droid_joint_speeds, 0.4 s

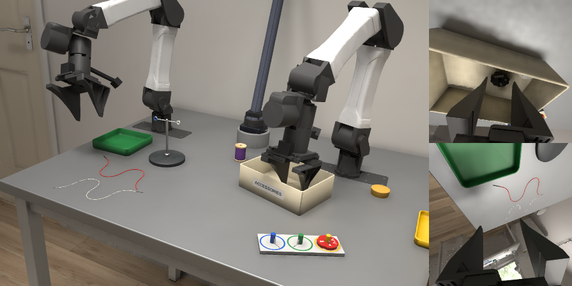R joints -21 -9 117 52 63 -18, 338 -338 918, 46 31 -83, -11 95 29, 75. L joints 24 -9 134 45 92 10, 253 212 827, 17 -4 -98, 23 97 0, 51. Camera 1087 417 1257, -83 -42 -37, -47 88 4

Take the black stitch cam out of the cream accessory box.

[0.00, 0.00, 0.00, 0.00, 0.00, 0.00, 0.00, -0.01, 0.07, 0.05, -0.11, 0.00, -0.01, 0.32]
